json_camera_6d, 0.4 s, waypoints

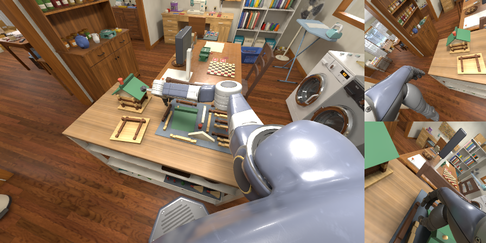R -96 -126 800, 1 58 82, 20 -80 56, 23, tips 15 28 125, 24 66 125, 6 66 126, -10 40 66, -21 39 59. L -473 12 270, 0 62 78, 47 69 -55, 96, tips 15 12 123, 21 -106 124, 4 -106 125, -13 -107 122, -28 -104 102. Base. Head -28 51. Camera 646, 0 -62 -78
{"right": {"position": [-0.096, -0.126, 0.800], "rotation": [-0.979, -0.157, 0.128, 0.202, -0.801, 0.563], "gripper": 0.023, "thumb": [0.015, 0.028, 0.125], "index": [0.024, 0.066, 0.125], "middle": [0.006, 0.066, 0.126], "ring": [-0.010, 0.040, 0.066], "little": [-0.021, 0.039, 0.059]}, "left": {"position": [-0.473, 0.012, 0.270], "rotation": [0.881, -0.370, 0.295, 0.473, 0.688, -0.551], "gripper": 0.096, "thumb": [0.015, 0.012, 0.123], "index": [0.021, -0.106, 0.124], "middle": [0.004, -0.106, 0.125], "ring": [-0.013, -0.107, 0.122], "little": [-0.028, -0.104, 0.102]}, "base": [0.000, 0.000, 0.000], "head": [-0.493, 0.895]}

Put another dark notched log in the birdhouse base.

{"right": {"position": [0.038, -0.172, 0.857], "rotation": [-0.960, -0.218, 0.174, 0.278, -0.794, 0.541], "gripper": 0.024, "thumb": [0.015, 0.028, 0.125], "index": [0.024, 0.066, 0.126], "middle": [0.006, 0.067, 0.126], "ring": [-0.010, 0.040, 0.066], "little": [-0.021, 0.039, 0.059]}, "left": {"position": [-0.472, 0.011, 0.270], "rotation": [0.881, -0.370, 0.295, 0.473, 0.688, -0.550], "gripper": 0.096, "thumb": [0.015, 0.012, 0.123], "index": [0.021, -0.106, 0.124], "middle": [0.004, -0.106, 0.125], "ring": [-0.013, -0.107, 0.122], "little": [-0.028, -0.104, 0.102]}, "base": [0.000, 0.000, 0.000], "head": [-0.491, 0.893]}
